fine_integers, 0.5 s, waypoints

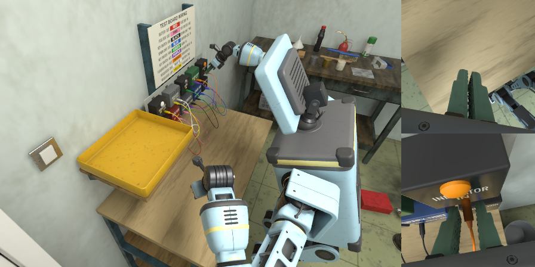R 726 -500 296, 61 2 -79, 3 -100 0, 20. L 352 300 276, 34 -28 -90, -64 -77 0, 4. Base. Camera 143 738 981, 34 -67 -66, -89 -46 1
72561,-50002,29641,-29613,-458,-10172,1990,35173,29951,27589,27439,-9948,6407,360,0,0,0

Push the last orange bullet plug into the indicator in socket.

70878,-50068,30703,-29618,-435,-10206,2219,35189,29940,27602,27442,-9948,6408,680,13,-4,4
